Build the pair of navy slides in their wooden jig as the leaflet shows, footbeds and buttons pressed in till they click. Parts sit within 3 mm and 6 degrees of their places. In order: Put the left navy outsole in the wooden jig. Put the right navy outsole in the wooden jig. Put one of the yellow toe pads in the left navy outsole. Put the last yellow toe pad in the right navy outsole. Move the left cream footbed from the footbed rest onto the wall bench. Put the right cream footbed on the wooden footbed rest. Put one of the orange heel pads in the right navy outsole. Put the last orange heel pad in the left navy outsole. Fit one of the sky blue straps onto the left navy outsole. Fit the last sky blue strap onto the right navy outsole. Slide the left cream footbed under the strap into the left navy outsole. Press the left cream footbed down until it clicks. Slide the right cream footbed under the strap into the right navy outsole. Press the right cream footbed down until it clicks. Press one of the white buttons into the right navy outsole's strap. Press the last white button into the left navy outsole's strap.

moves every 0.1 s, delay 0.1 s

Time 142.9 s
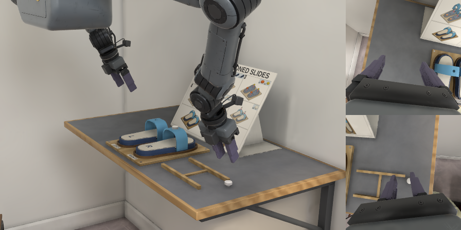C515 R542624579532588534573500432036e529511497 L458604719540588525553500415094e362518731

R503509495500501500500
R500505499
hold
R500501500
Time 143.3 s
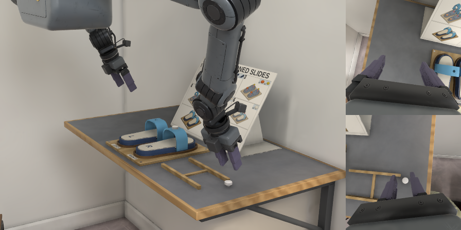C515 R543628577532588534573500432036e529512497 L458604719540588525553500415094e362518731

hold
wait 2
R500508500
R500516500
R500519500
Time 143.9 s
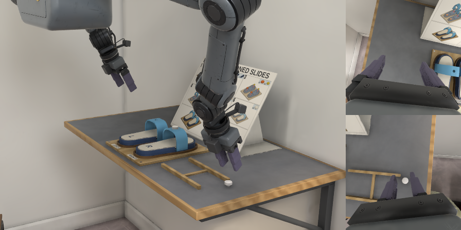C515 R543629577532588534573500432036e529513498 L458604719540588525553500415094e362518731

R500518500
R500516499
R500513499
R500507500
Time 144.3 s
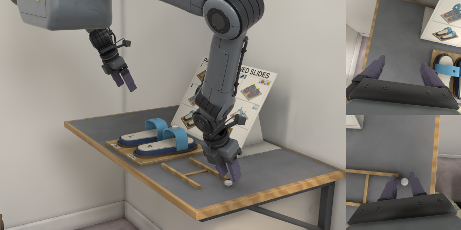C515 R543637577532588534573500432036e531518502 L458604719540588525553500415094e362518731

hold
hold
R500500500500500500464
hold
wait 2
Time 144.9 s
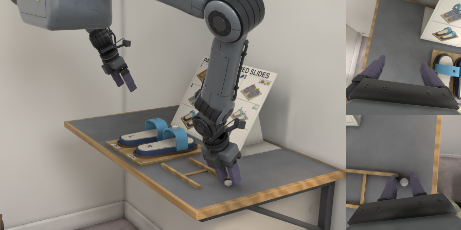C515 R543639577532588534573500432036e532519503 L458604719540588525553500415094e362518731

hold
hold
hold
hold
R500488501
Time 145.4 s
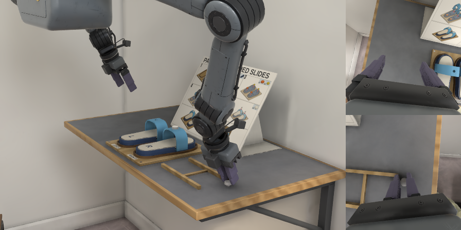C515 R543639577532588534573500432019e532519503 L458604719540588525553500415094e362518731

R498476504500499500500
R493470513500498500500
R487470524499496500500
R481474534499495501500
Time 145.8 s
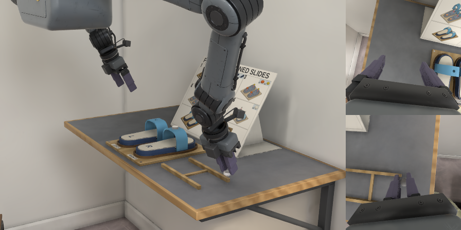C515 R542630579532588535574500433019e530515500 L458604719540588525553500415094e362518731

R478480540500494501500
R476486543500493500500
R475490544499493500500
R474491546499493501500
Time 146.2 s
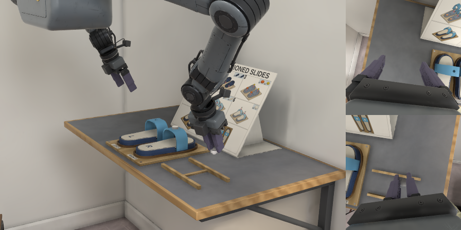C515 R532621596528589537580500440019e535517507 L458604719540588525553500415094e362518731

R474492546500493501500
R474492546500493500500e517514553
R474493546500493500500e515513556
R475492547500493500500e510513557
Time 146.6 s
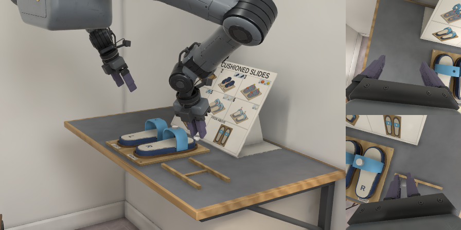C515 R521617616523589539586500449019e544524527 L458604719540588525553500415094e362518731

R474492546500493500500e505513558
R473492546500493500500e501511558
R473493546500493500500e497511556
R474493546500493500500e494508554
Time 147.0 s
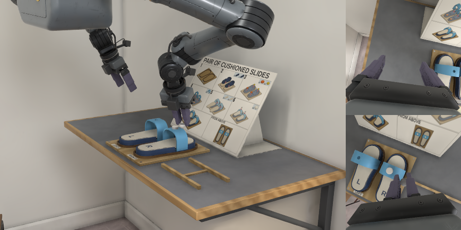C515 R509614637519589541591500459019e547529553 L458604719540588525553500415094e362518731

R475493545500493500500
R475494544500493500500
R475497543501493500500
R477501540501494500500
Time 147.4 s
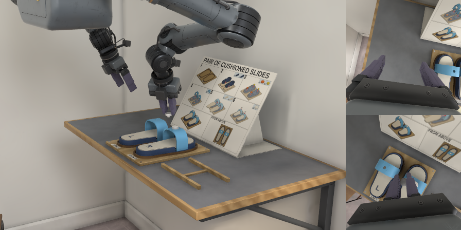C515 R498611657515589543595500469019e542532576 L458604719540588525553500415094e362518731

R480505535501494500500
R486509524
R493510513500498500500
R497508505
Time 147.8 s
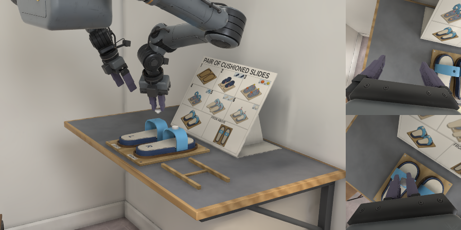C515 R489613673511589545597500476019e536535589 L458604719540588525553500415094e362518731

R500504501
R500502499
hold
R500501500
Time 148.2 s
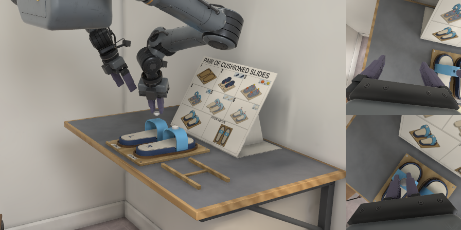C515 R489615674511589545597500477019e535536590 L458604719540588525553500415094e362518731

hold
hold
hold
R500504500501500500500
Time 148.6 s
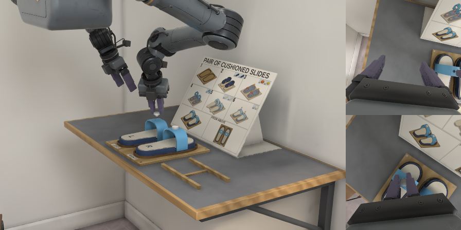C515 R489616674511589545597500477019e535536590 L458604719540588525553500415094e362518731

R500509501
R500510500
R499508500
R499505500
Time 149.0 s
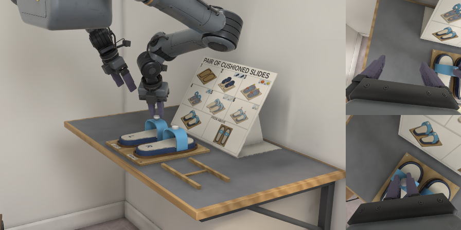C515 R489619674511588546597500477019e535537590 L458604719540588525553500415094e362518731

hold
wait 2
R500503500
R500505500
R500507500
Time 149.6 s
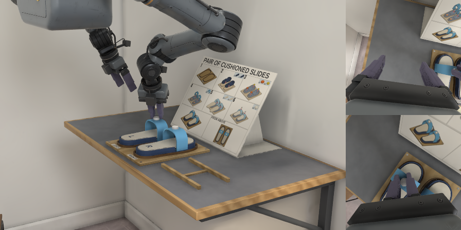C515 R488620674511588546597500477019e534537590 L458604719540588525553500415094e362518731

R500509500
R500512500
R500514499
R500514500
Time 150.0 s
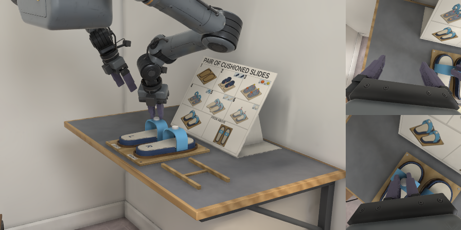C515 R489621674511588546597500477019e534537590 L459604719540588525553500415094e362518731

R500513500
R500510500
R500506500
R500503500
R500500500
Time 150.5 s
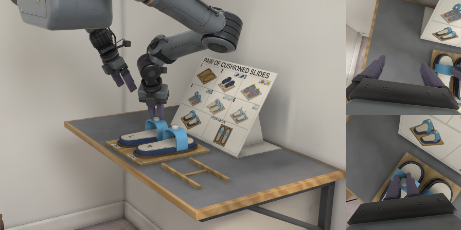C515 R489621674511588546597500477019e534538590 L458605719540588525553500415094e362518731

hold
R500499500
hold
R500500500
R500500500500500500517
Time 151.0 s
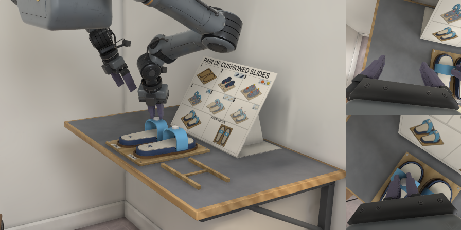C515 R489620674511588546597500477019e534537590 L458604719540588525553500415094e362518731

hold
hold
hold
hold
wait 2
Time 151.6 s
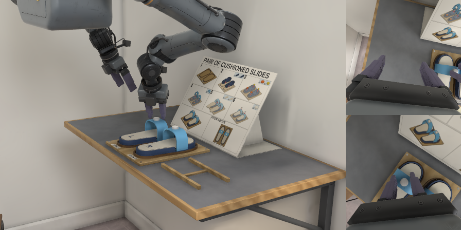C515 R489620674511588546597500477036e534537590 L458604719540588525553500415094e362518731

hold
R500490500
R500479498
R498471491
R496466483500500500540
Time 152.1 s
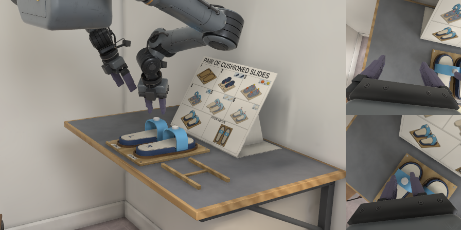C515 R488614673511588546597500477036e535536590 L458604719540588525553500415094e362518731

R494467474500500500540e510487494
R493472467500500500540
R492478464499500500540e509487495
R492483465499500500540e509478502
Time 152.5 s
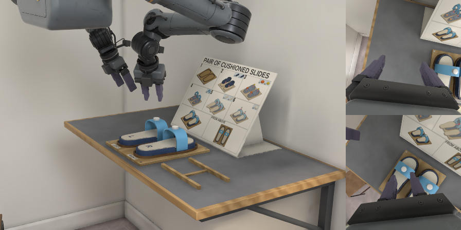C515 R485600661510588546597500477039e539531586 L458604719540588525553500415094e362518731

R494488472499500500540e508473507
R496492481499500500534e505476508
R498497490e502486505
R499500497500500500500
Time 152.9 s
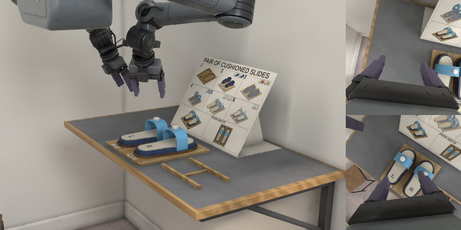C515 R483595650510588546597500478079e542521588 L458604719540588525553500415094e362518731

hold
R500500500
hold
hold
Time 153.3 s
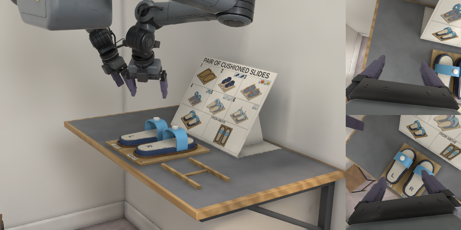C515 R483595650510588546597500478094e543520588 L458604719540588525553500415094e362518731

hold
hold
hold
hold
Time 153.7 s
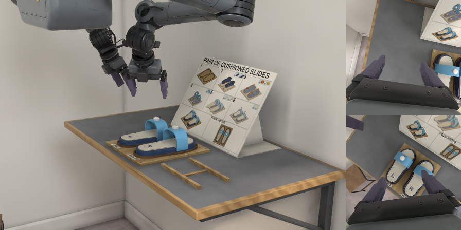C515 R483595650510588546597500478094e543520588 L458604719540588525553500415094e362518731

done
